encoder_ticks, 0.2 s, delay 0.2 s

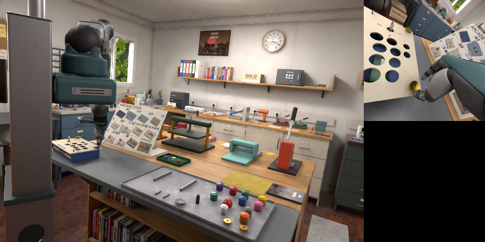R joints -65 67 116 -40 0, 243 421 79, 0 0 -100, 43 90 0, 20, tips 14 21 125, 15 68 125, 6 43 74. Torso joints 860. Base. Camera -138 -836 452, 58 80 -16, 82 -57 9
1312,2809,3369,1592,2049,20,14,21,125,15,68,125,6,43,74,860,0,0,2048

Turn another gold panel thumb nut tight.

1274,2808,3377,1587,2049,16,17,26,124,15,68,126,6,44,74,860,0,0,2048
